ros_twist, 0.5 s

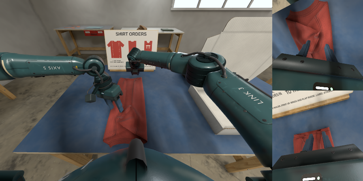R 688 7 76, 56 0 -83, 0 -100 0, 30. L 375 95 79, -12 -22 -97, 45 86 -26, 50. Base. Head 0 42. Camera 113 0 425, 74 0 -67, 0 -100 0

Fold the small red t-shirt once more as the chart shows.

right_twist: {linear: {x: -0.014, y: -0.013, z: 0.018}, angular: {x: 0.00, y: 0.07, z: 0.11}}
right_gripper: {position: 0.031}
left_twist: {linear: {x: -0.018, y: -0.009, z: 0.001}, angular: {x: 0.20, y: 0.15, z: 0.23}}
left_gripper: {position: 0.067}
cmd_vel: {linear: {x: 0.000, y: 0.000}, angular: {z: 0.000}}
head: {pan: 0.00, tilt: 0.00}
